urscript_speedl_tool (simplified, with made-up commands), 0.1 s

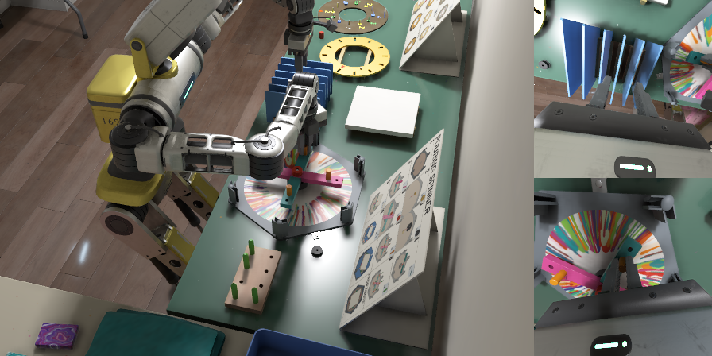R 47 1158 1283, -1 100 -4, 87 3 48, 12. L 48 1044 1507, 0 100 0, -28 0 -96, 41. Base. Camera 1227, -3 70 71, 100 5 0

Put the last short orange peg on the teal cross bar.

right: speedl(in_tool([-0.001, -0.002, -0.007, -0.04, 0.01, 0.00]), a=5)
right: rq_move(197)
left: speedl(in_tool([0.000, 0.000, 0.000, 0.00, 0.00, 0.00]), a=5)
left: rq_move(159)
set_base([0.000, 0.000, 0.00])
